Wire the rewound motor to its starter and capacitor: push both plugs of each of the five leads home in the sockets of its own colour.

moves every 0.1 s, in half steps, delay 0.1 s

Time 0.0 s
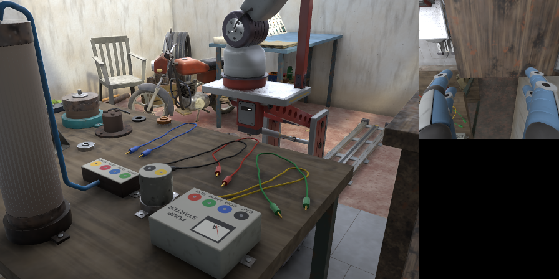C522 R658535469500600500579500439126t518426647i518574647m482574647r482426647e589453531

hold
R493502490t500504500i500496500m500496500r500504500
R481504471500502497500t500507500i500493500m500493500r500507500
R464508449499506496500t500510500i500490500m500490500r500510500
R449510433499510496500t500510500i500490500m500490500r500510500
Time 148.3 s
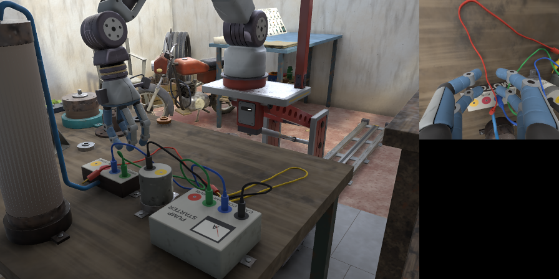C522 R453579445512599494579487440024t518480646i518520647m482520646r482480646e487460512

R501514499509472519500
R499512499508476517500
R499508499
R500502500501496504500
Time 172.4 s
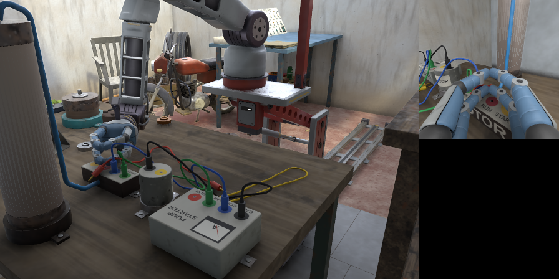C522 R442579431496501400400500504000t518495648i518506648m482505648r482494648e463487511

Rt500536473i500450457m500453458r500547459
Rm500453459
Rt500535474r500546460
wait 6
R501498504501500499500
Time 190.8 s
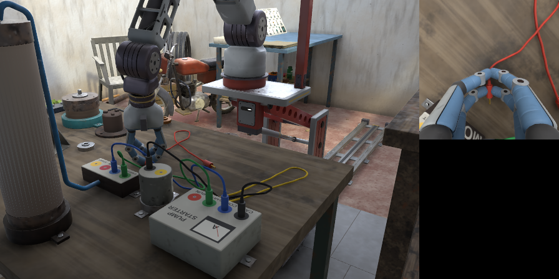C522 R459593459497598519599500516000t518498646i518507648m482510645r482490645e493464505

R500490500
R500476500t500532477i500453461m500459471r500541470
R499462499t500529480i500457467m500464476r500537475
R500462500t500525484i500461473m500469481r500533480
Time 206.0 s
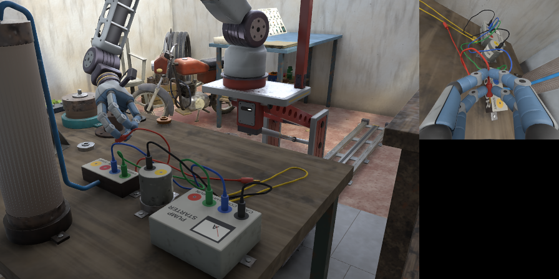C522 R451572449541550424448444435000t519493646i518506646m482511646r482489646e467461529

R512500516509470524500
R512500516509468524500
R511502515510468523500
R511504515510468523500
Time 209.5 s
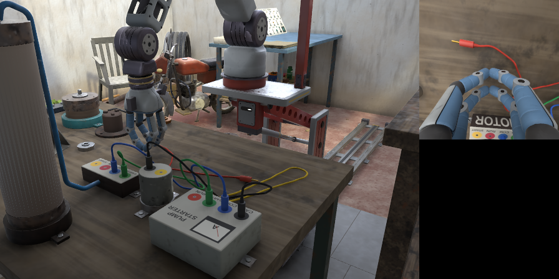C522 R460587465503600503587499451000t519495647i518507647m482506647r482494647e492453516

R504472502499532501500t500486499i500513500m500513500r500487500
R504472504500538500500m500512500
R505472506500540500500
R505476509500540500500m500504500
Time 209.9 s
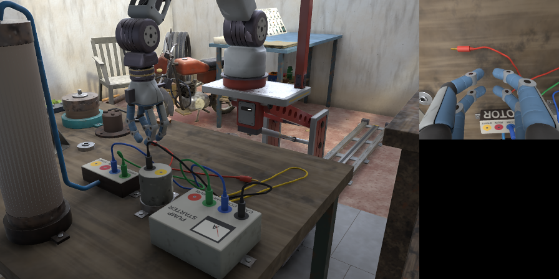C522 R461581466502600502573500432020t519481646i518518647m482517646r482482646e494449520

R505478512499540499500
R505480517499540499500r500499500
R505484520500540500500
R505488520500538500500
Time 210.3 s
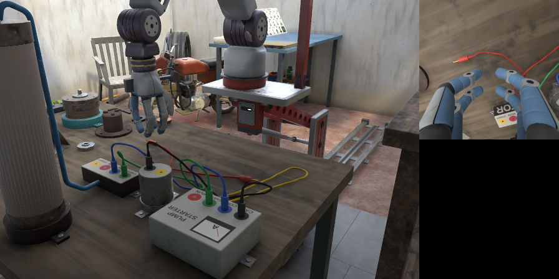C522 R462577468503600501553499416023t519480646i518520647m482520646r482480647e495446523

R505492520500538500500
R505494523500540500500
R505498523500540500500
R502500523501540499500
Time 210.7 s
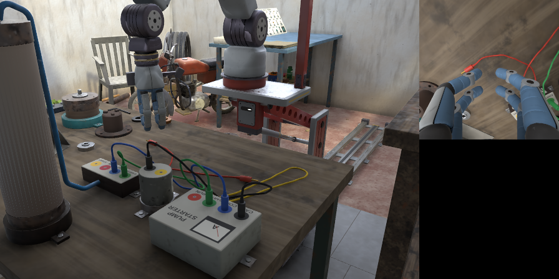C522 R463575472503600500528499404023t519480646i518520647m482520646r482480647e496443526

R502502523500540500500
R502504523500540500500
R503508521500538500500
R502510520500538500500
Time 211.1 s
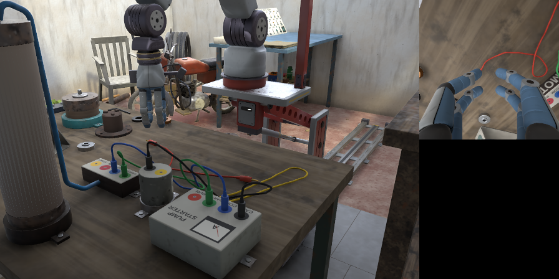C522 R464576477503600499496499400023t519480646i518520647m482520646r482480647e497441529

R501514518500540500500
R499518517500540497500
R499522514500540497500
R498524510500540500500
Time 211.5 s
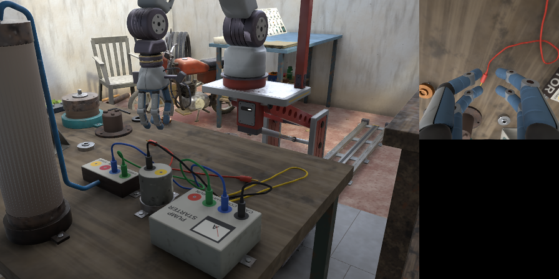C522 R464579481503600498468499405023t519480646i518520647m482520646r482480647e495442529

R500526506500540500500
R497528503500538500500
R497526500500534500500
R497526500501526499500
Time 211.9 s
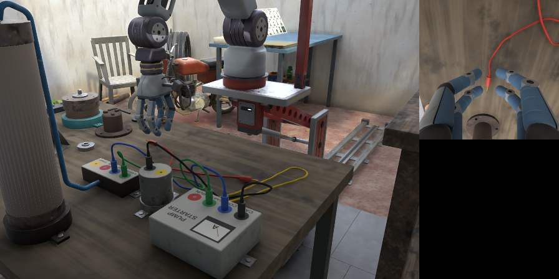C522 R464584482503600498445499416023t519480646i518520647m482520646r482480647e494443528

R500516500501516499500
R499506499500506500500
hold
R500500500
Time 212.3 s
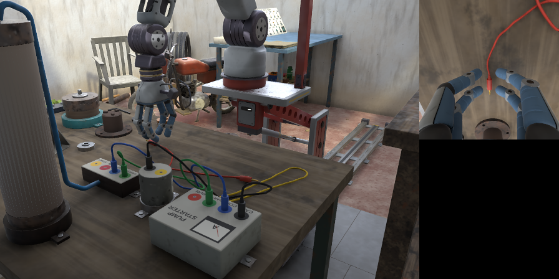C522 R463587482503600498435500424023t519480646i518520647m482520646r482480647e492446526

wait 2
R500502500
R500514500
R500526500t500501500i500497499m500499500r500502500
R500532500t500504500i500494499m500496500r500505500
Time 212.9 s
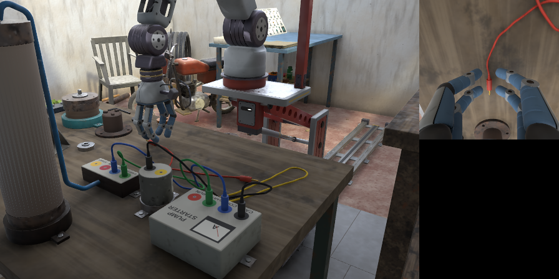C522 R463589482503600498435500424023t519480646i518520647m482520646r482480647e491447524

R500528500
R500520500t500504500i500495500m500496500r500505500
R500510500t500504500i500496500m500496500r500505500
R500506500t500504500i500496500m500496500
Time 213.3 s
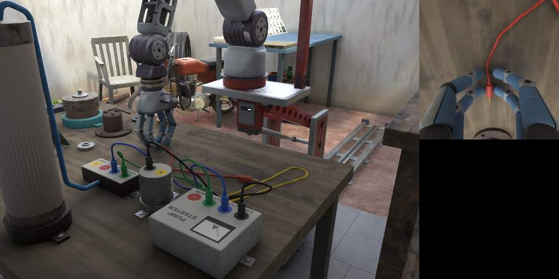C522 R463594482503600498435500424013t519485646i518514646m482516646r482485646e490449522

Rt500504500i500495500m500496500r500505500
Rt500504500i500496500m500496500r500505500
R499506499499500499500t500504500i500496500m500496500
Rt500504500i500495500m500501500r500500501
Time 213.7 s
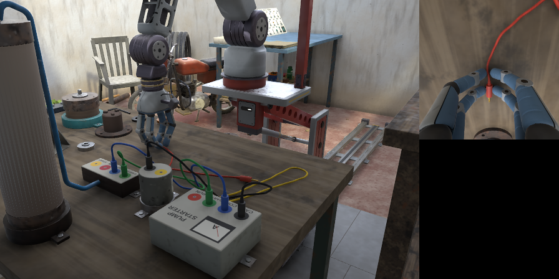C522 R463594482503600498435500424003t519490646i518509646m482513647r482487647e490449522

Rt500504500m500501500r500499500
Rt500504500i500495500r500500499
Rt500505500i500495500r500499500
Rt500505500i500494500
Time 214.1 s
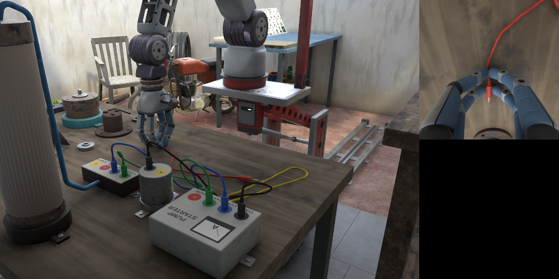C522 R463594482503600498435500424000t519493647i518506647m482513646r482486646e490449522

Rt500506500r500499501
Rt500505498i500493497m500496499r500504499
Rt500512494i500484492m500486495r500514495
Rt500518490i500475486m500477490r500523490
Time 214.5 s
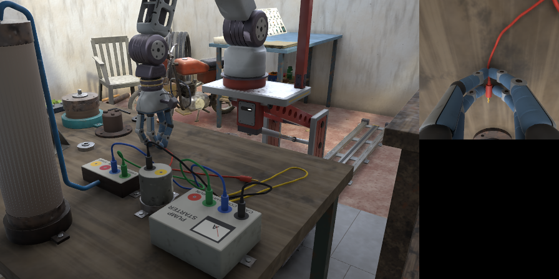C522 R463594482503600497435500424000t519494648i518505648m482512646r482486646e489449522

Rt500519489i500473484m500477489r500523489
hold
hold
R501496501
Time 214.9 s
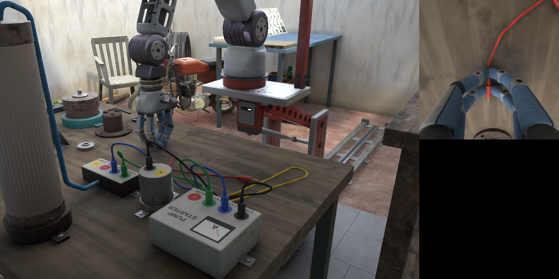C522 R463594482503600497435500424000t519495647i518505648m482510646r482488646e489449522

R500482500500500500500
R499464499494504497500
R496448498488510492500
R494436497481516488500
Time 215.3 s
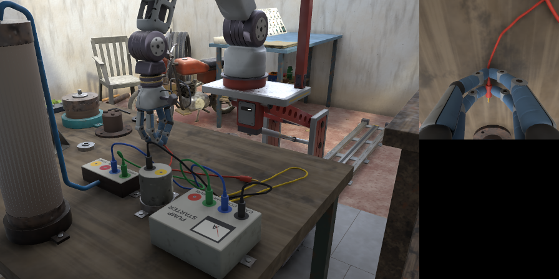C522 R463590482504600496434500425000t519495647i518505648m482510646r482488646e490447524

R492428494475520485500t500518490
R490426490471520483500
R488428484468520483500
R487432477465520486500
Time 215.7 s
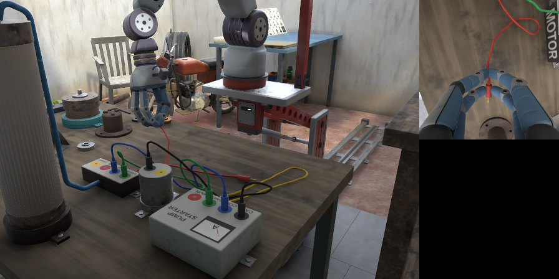C522 R461574480512596476424494436000t519495647i518505648m482510646r482488646e493438539

R483436470464520487500
R482444463466518487500
R480452455466518487500
R479462448464518487500
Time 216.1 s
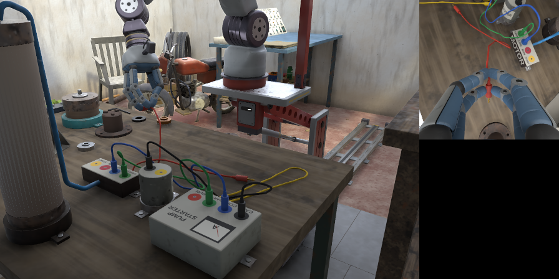C522 R458562472515586452415487449000t519495647i518505648m482510646r482488646e493435545

R475470444464518487500
R472482441465518486500
R474488440465518486500
R474498437465518486500
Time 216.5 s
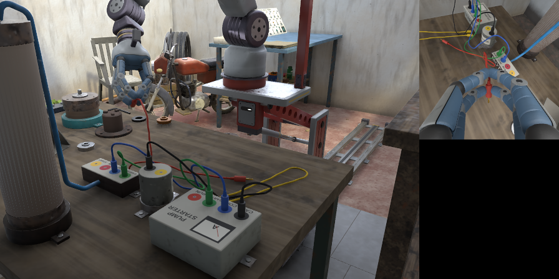C522 R454556462515572432409484463000t519495647i518505648m482510646r482488646e489437543

R475502438465520486500t500511494i500483491m500487494r500514494
R475508438465520486500t500504498i500493497m500496499r500504499
R474512440464518487500
R475520441464518487500t500504498i500494497
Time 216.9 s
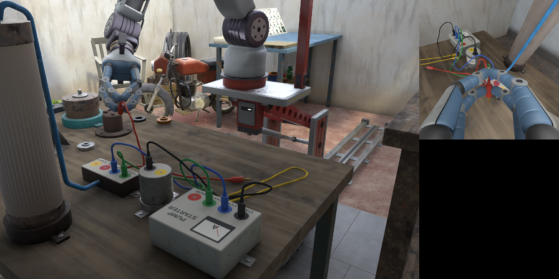C522 R447556447510550414403486481000t519494647i518505648m482511646r482487646e479447534

R478528444465520486500t500504497m500495498
R481540450466520487500
R482552460466522487500i500494497
R488558473466524487500t500504498
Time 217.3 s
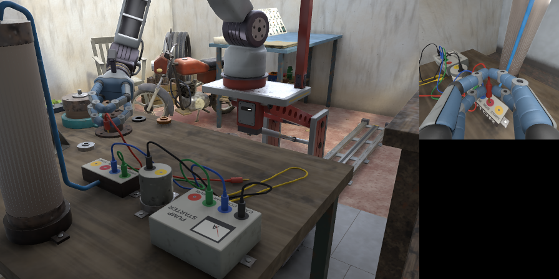C522 R442562435501527404400492497000t519493647i518505647m482511647r482487646e471462523

R494560484468524489500
R499550496472522493500i500495497
R501536501476520498500
R501518504486512499500t500503498
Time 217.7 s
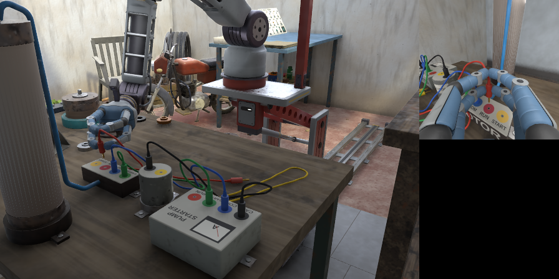C522 R441572433486506401401499514000t519493646i518505647m482511647r482487646e467478512

Ri500495498
R500498500t500509496i500487494m500487495r500513495
Rt500516492i500478488m500479490r500521490
Rt500518491i500476486m500477488r500523489
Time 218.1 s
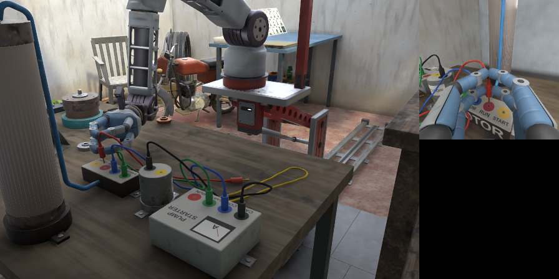C522 R440573433483502402402500517000t519494646i518505646m482511646r482488646e467480511

Rt500516491
Rt500509495i500485493m500487494r500513494
Rt500502499i500495499m500496499r500504499
hold
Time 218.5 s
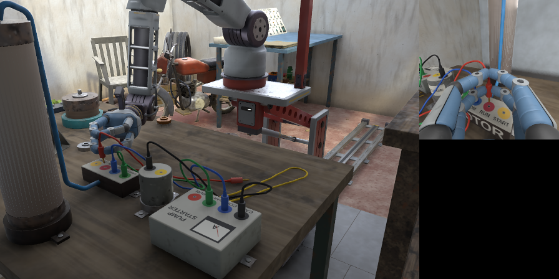C522 R441573433483502402402500517000t519494646i518505647m482511646r482488646e467480511

R501506501i500496498
R501514501t500503498
R501518501
R500514500m500495498
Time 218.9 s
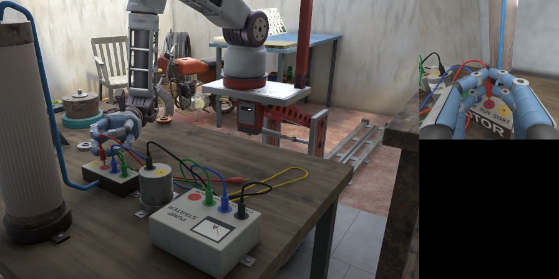C522 R441576433483502402402500517000t519493646i518505647m482512647r482487647e467482510

R501512501
R501512504t500503499
R501516504
R500522503i500496498
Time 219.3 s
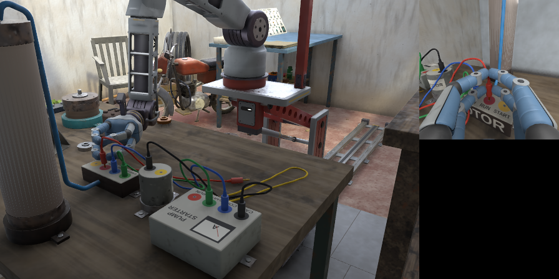C522 R441578434483502402402500517000t519493646i518505647m482512647r482487647e466484510

R501526501t499515491i500478487m500478488r500522489
R501524501t499527483i500463472m500463475r500537476
R501526501t500524486i500467478m500469481r500531481
R501526501t500519491i500473484m500476487r500524487
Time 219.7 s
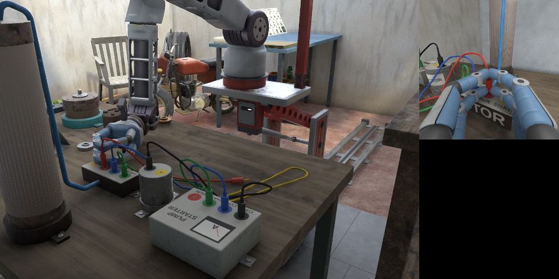C522 R441582434483501402402500517000t518495645i518504646m482508645r482490645e465488509

R500522500t500514494i500479490m500484492r500516492
Rt500510497i500485494m500490496r500510496
Rt500507498i500489496m500495498r500506498
Ri500488496
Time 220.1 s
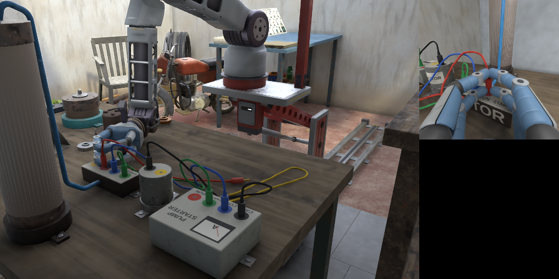C522 R441582434483501402402500517000t519495646i518506647m482509645r482488646e464489509

R501516499501500499500
R501510499i500487495m500494498
R500502500500500500500t500507498
R500498500t500502499i500494497m500498499r500503499
R500498500t500492500i500506498m500505500r500497500
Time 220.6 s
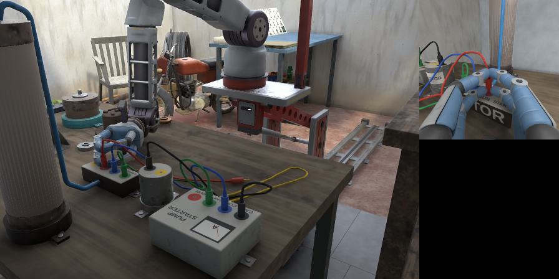C522 R441582434483501402402500517000t519495647i518506648m482509646r482488646e464488509

Rt500486500i500513499m500510501r500492501
Rt500486500i500514499m500510501r500492501
Rt500491500i500511500
Rr500497500
